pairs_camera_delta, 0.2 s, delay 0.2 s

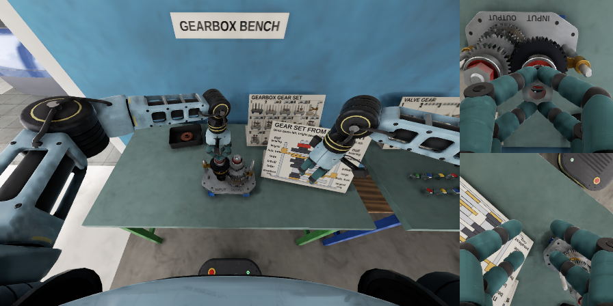R 260 63 484, 0 62 78, -83 44 -35, 26, tips 19 -21 131, 19 21 130, -19 22 131, -19 -21 131. L -39 2 602, 0 62 79, -100 -1 1, 0, tips 19 8 129, 19 -6 131, -19 -6 129, -19 8 131. Base. Head 0 52. Camera 728, 0 -62 -78

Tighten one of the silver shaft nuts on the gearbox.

R: position x=-1 y=-1 z=+0 grip=-1 thumb thumb_x=+0 thumb_y=+0 thumb_z=+0 index index_x=+0 index_y=+0 index_z=+0 middle middle_x=+0 middle_y=+0 middle_z=+0 ring ring_x=+0 ring_y=+0 ring_z=+0 | L: position x=-2 y=+0 z=+1 thumb thumb_x=-2 thumb_y=-9 thumb_z=-4 index index_x=+6 index_y=+16 index_z=-8 middle middle_x=+5 middle_y=+20 middle_z=-12 ring ring_x=+7 ring_y=-21 ring_z=-12 | base forward=+0 left=+0 turn_left=+0.0
